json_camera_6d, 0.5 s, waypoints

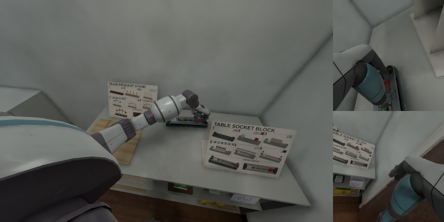R 465 300 -106, 0 72 70, 56 -58 59, 119, tips 21 -14 152, 30 130 154, 6 130 154. L 259 77 859, -2 72 70, -99 10 -13, 16, tips 22 -32 153, 23 -82 154, 8 -54 93. Base. Head 34 44. Camera 730, 0 -72 -70
{"right": {"position": [0.465, 0.300, -0.106], "rotation": [-0.826, -0.392, 0.405, 0.564, -0.576, 0.592], "gripper": 0.119, "thumb": [0.021, -0.014, 0.152], "index": [0.030, 0.130, 0.154], "middle": [0.006, 0.130, 0.154]}, "left": {"position": [0.259, 0.077, 0.859], "rotation": [0.159, 0.691, -0.705, -0.987, 0.096, -0.129], "gripper": 0.016, "thumb": [0.022, -0.032, 0.153], "index": [0.023, -0.082, 0.154], "middle": [0.008, -0.054, 0.093]}, "base": [0.000, 0.000, 0.000], "head": [0.598, 0.772]}

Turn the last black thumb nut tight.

{"right": {"position": [0.467, 0.301, -0.105], "rotation": [-0.826, -0.393, 0.404, 0.563, -0.574, 0.594], "gripper": 0.119, "thumb": [0.021, -0.014, 0.152], "index": [0.030, 0.130, 0.154], "middle": [0.006, 0.130, 0.155]}, "left": {"position": [0.296, 0.082, 0.855], "rotation": [0.160, 0.690, -0.706, -0.987, 0.093, -0.132], "gripper": 0.016, "thumb": [0.022, -0.032, 0.153], "index": [0.022, -0.083, 0.154], "middle": [0.008, -0.055, 0.092]}, "base": [0.000, 0.000, 0.000], "head": [0.597, 0.772]}
